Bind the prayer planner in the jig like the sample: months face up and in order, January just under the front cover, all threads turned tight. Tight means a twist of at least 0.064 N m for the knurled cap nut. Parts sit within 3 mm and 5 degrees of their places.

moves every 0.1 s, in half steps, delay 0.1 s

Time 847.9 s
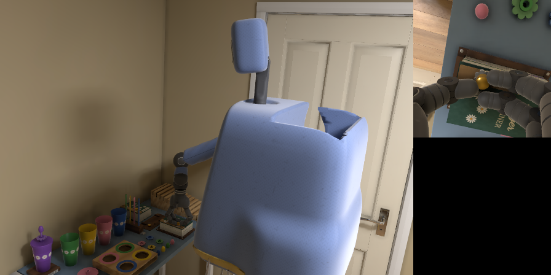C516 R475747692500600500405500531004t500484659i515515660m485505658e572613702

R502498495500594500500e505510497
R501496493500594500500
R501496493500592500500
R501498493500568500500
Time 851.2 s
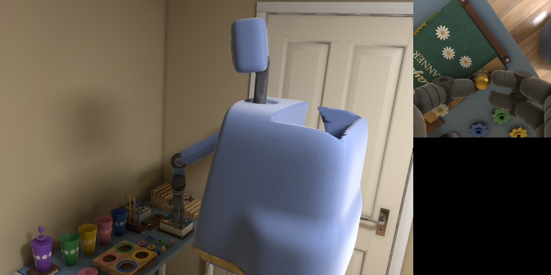C516 R473747690500600500532500405019t500479658i515520660m485519660e564605704

hold
R499496498t500505500i500495500m500495500
R500498500
Ri500495500
Rt500500501i500501500m500495500
Rt500498500i500501500
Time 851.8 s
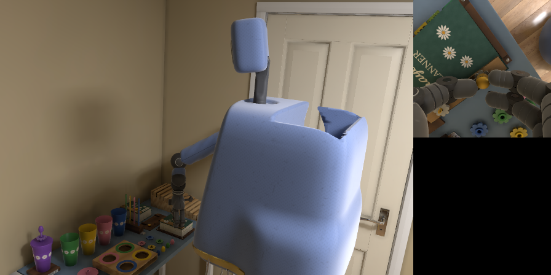C516 R472747690500600500532500405011t500483658i515516660m485515660e564605704

Rm500495501
Rm500495501
R499496498500506500500t500501500m500498500
R500496500502542499500t500505498i500496498m500498498
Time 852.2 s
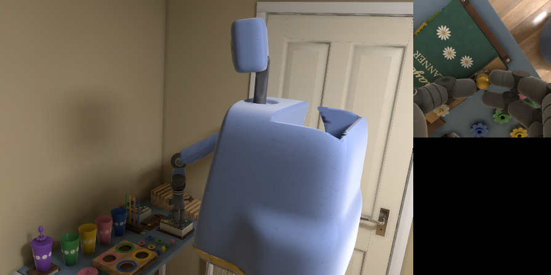C516 R473747690500600500532500405011t500481659i515518660m485511660e564605704

R499498503502580499500t500509496i500493497m500496496
R499498503500594500500t500511494i500491495m500494495e508514498
R502496503500598500500t500509495i500491496
R504496502502598499500t500510495i500489496m500496499
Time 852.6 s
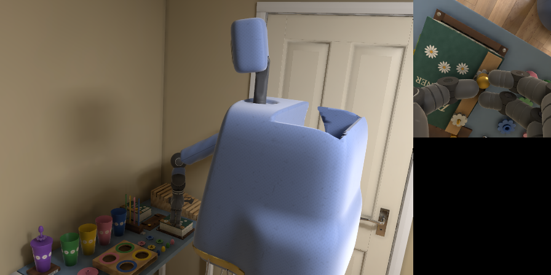C516 R472747691500600500491500400005t500484658i515517660m485506658e566607703

R503496501502598499500t500510495i500489495m500497500e505516497
R502498499500598500500i500488495
R503498498500598500500t500511494i500487495m500498500
R503498498500598500500e505514497
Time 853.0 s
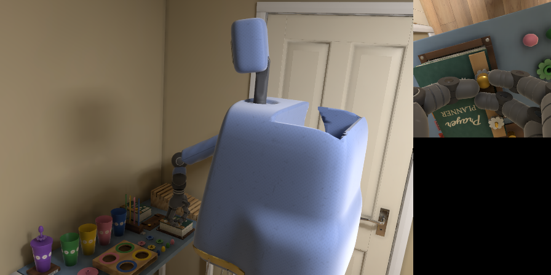C516 R473747692500600500420500440002t500485658i515517660m485501656e568610703

R503498498500596500500
R503498498500594500500
R502498496500594500500e505512497
R502500496499594498500
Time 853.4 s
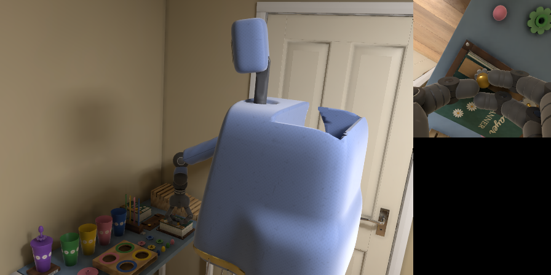C516 R475747692500600500400500501001t500485659i515516661m485500656e571612702

R500498496500570500500i500489494
hold
R495498496500506500500
hold
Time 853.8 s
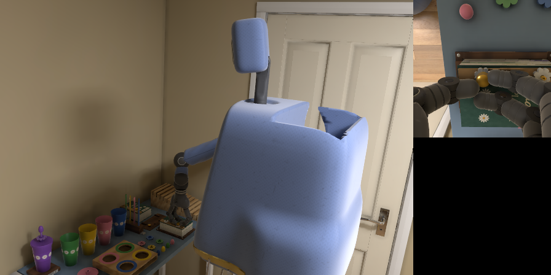C516 R476747692500600500416500555001t500485659i515516661m485500656e573614702

hold
R495498496501510502500
R497498495501522502500
R495498496501522502500
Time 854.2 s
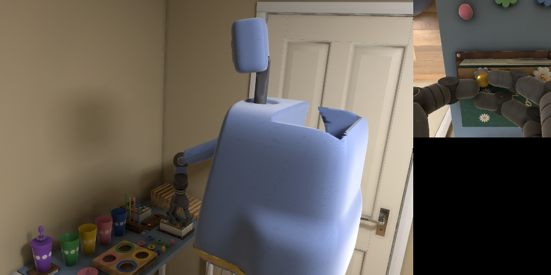C516 R476747692501600500418500558001t500485659i515516661m485500656e572614702

hold
hold
R494498494500502500500
R494498494500514500500
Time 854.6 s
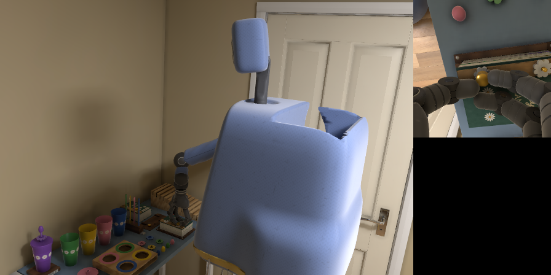C516 R476747692500600500424500565000t500485659i515515661m485500656e573614702

R494498494501522502500
R494498494501516502500
hold
hold
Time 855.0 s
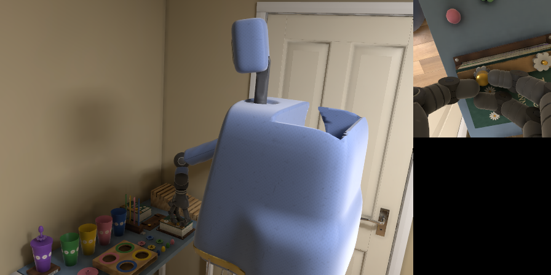C516 R477747692501600500432500573000t500485658i515515661m485500656e573615702

Rt500508496i500491496
R493496495t500503499i500497499
R493494495t500499500i500501500m500501500
R493492495499498503500t500498500i500502500m500502500
R490478494499486503500t500497499i500503499m500504500
R486466499500470500500t500496499i500505500m500505500e489482504
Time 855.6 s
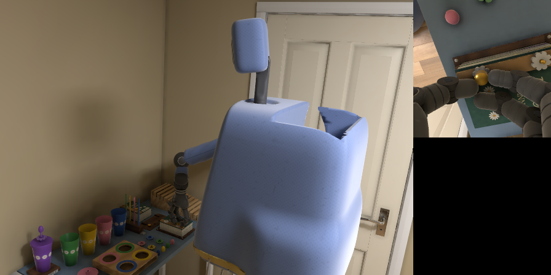C516 R476746692500600500432500574003t500483659i515516661m485501656e573615702

R475468505500440500500t500493499i500506499m500516502e475482505
R464478509500416500500t500494499i500502500m500515504e465488504
R457484513500408500500m500512503e455492502
R446484519501408502500i500499500m500506502e445490501
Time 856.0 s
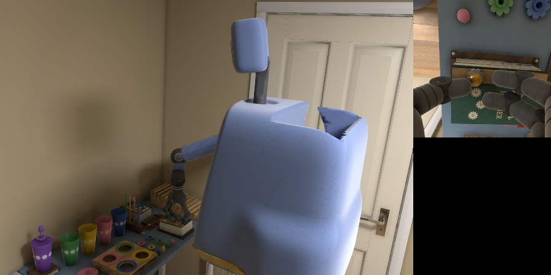C516 R471742693500600500408500539023t500473660i515522660m485514658e569612702

R435490523501408502500t500507497
R427496525501408502500t500511496
R432500522500408500500t500507499
R435500523501408502500t500504500e430492494
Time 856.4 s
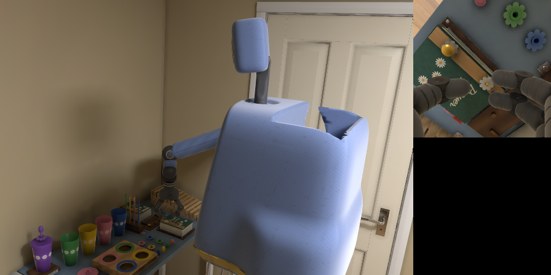C516 R458740698500600500404500470024t500475658i515521660m485520660e556610702

R440504520501410502500e429488492
R442510519501410502500
R444518518501408502500
R452530516501410502500
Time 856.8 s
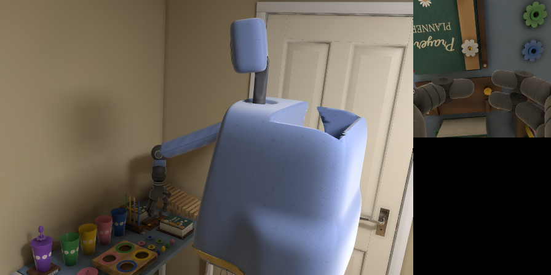C516 R445741703500600499439500421020t500478658i515521660m485520660e541608701

R458542515501412502500e434508480
R468546509501434502500
R483540503502468503500
R497528499
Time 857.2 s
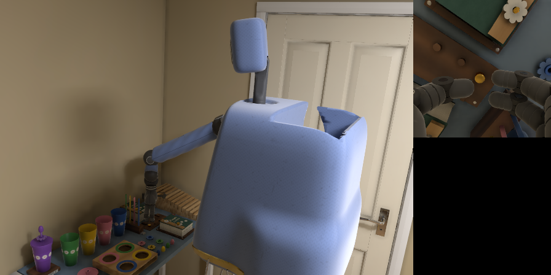C516 R435750707501600499501499400020t500478658i515521660m485520660e527609697

hold
R502498496502500499500
hold
hold
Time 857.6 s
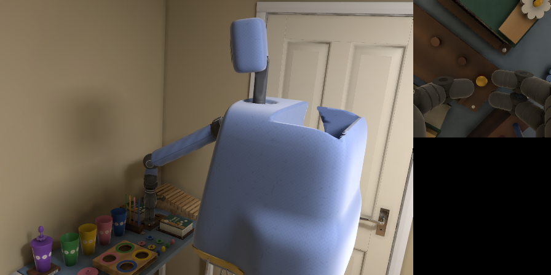C516 R434755708500600500509500400020t500478658i515521660m485520660e526611696

R495502498
R487512498501500502500
R487518498
R494520497
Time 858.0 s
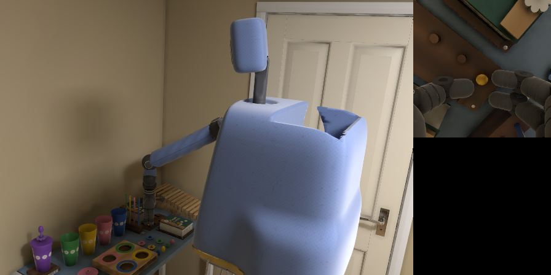C516 R432757708500600500509500400020t500478658i515521660m485520660e524612695

R495518496m500501501
R495514496
R496506498500502500500m500501501
hold
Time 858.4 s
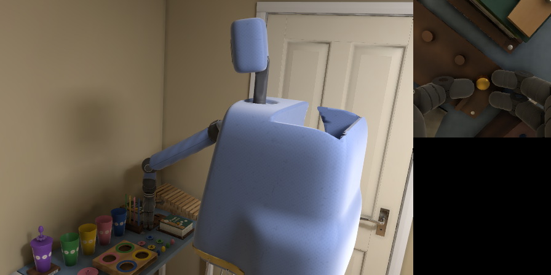C516 R432761708500600500510500400020t500478658i515521660m485520660e523615694

hold
Ri500499500m500499500
R497498495t500504501i500495500m500495500
hold
Rt500504500i500495500m500495500
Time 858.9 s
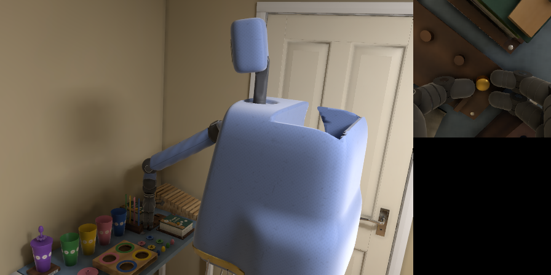C516 R432761708499600499510500400018t500479658i515519660m485520660e523616694

Rt500504500i500495500m500494500
Rt500499500i500495500
Ri500500499m500494500
Ri500501499m500494499
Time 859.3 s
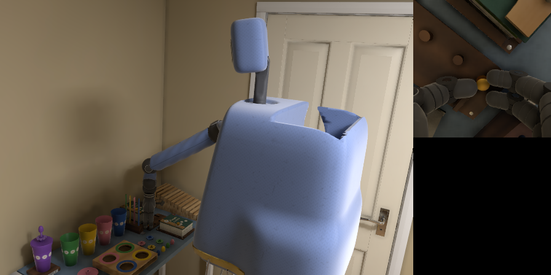C516 R432761707499600500510500400011t500482659i515515661m485516661e523615694

Rm500494499
Rm500494499
hold
Rt500501500m500498500
Rt500502499i500498499m500499499
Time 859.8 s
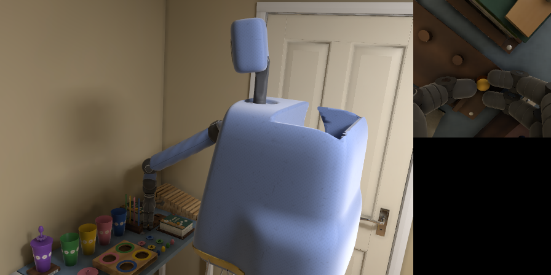C516 R432761707499600500510500401010t500482658i515516660m485511660e523616694

hold
Rt500502499m500498499
hold
hold
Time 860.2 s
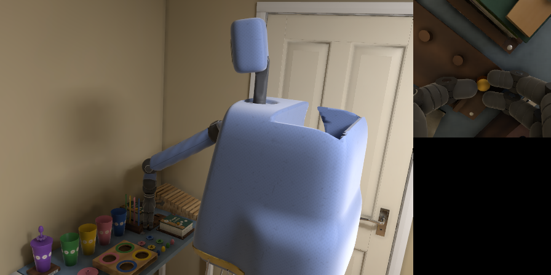C516 R432762707499600500510500400009t500483658i515516660m485512660e523616694

R499472498502490499500
R501448497502474499500
R511438496499444498500e504450511
R525442491499414498500e505442513
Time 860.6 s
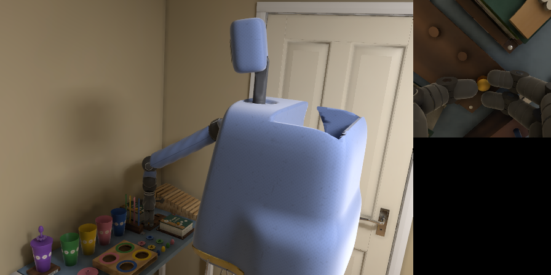C516 R432758708499600500516501401008t500483658i515516660m485510659e524612695

R533444488500402500500i500498500e518440515
R537446488500400500500e520442514
R541450488500398500500t500502500e521446513
R545452486499398498500i500497499m500499500e525450511
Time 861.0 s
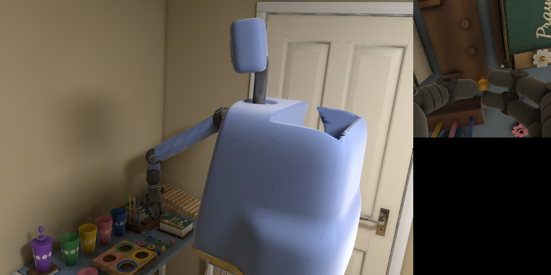C516 R438745706499600501579501438007t500483658i515516660m485510659e529598699

R547458485499398498500e526448508
R547462485498398501500
R546470483498398501500m500499500
R547480485499400498500
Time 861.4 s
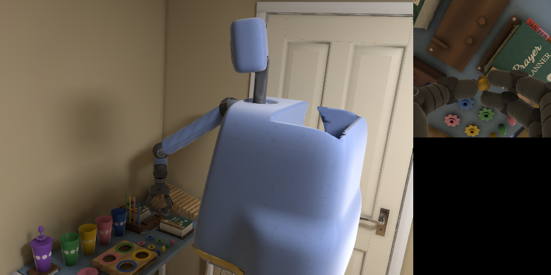C516 R447737704499600501600501502006t500484658i515515660m485509659e537585702

R540490486499402498500t500502499i500496498e508470502
R534500487500404500500
R528516489500410500500e519518505
R526530490500420500500
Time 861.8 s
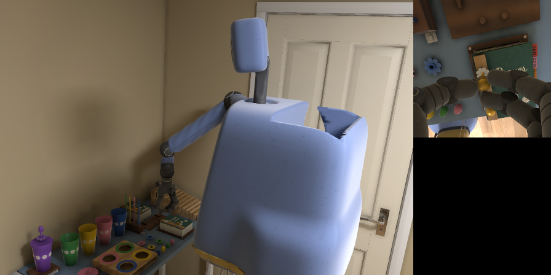C516 R457734701500600500564500577006t500484658i515515660m485508659e541578703

R520534495500450500500
R505526497500480500500
R502516495t500502500e524562502
Ri500497499e530554504
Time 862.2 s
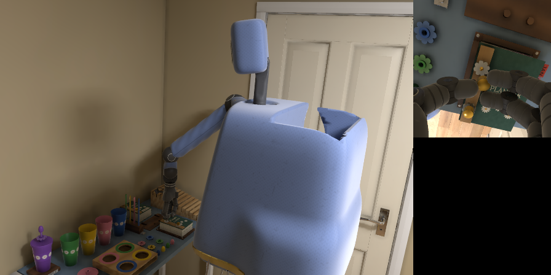C516 R460742700500600500529500596006t500484658i515515660m485508659e542582703

hold
R499496498
hold
hold
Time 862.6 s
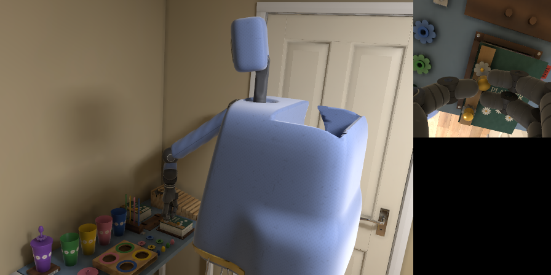C516 R461743699500600500529500596006t500484659i515515661m485508659e546589704

R490498499500482500500
R482502501500466500500
R487506501500470500500
R496506498501480502500
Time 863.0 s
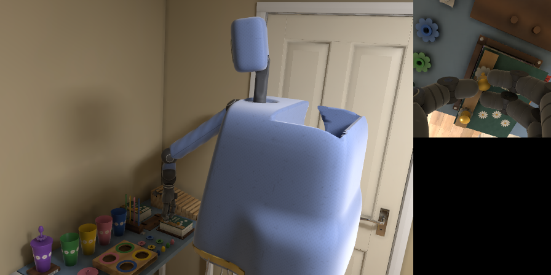C516 R459743700500600500520500598006t500484659i515515661m485508659e543588703

R501504497501490502500
R502504499
R501504497
R501504497500506500500
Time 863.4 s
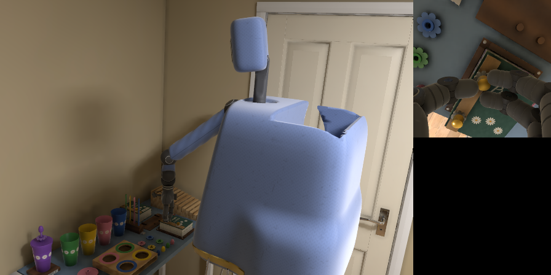C516 R458745700500600500507500600006t500484659i515515661m485508659e542589703

R500502496500540500500
R501502493500578500500
R501500493500596500500e507528501
R499500494499600498500
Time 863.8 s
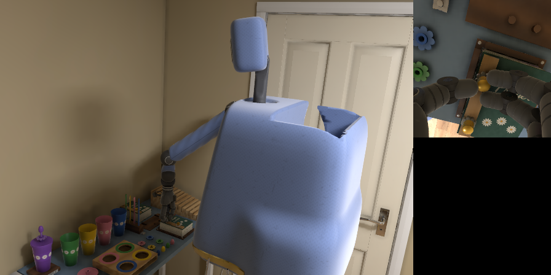C516 R458746700500600500536500593006t500484659i515515660m485508659e544592703

R499500494499598498500i500497499
R499500494502598499500
R499500494502600499500
R497500495500598500500e505528497
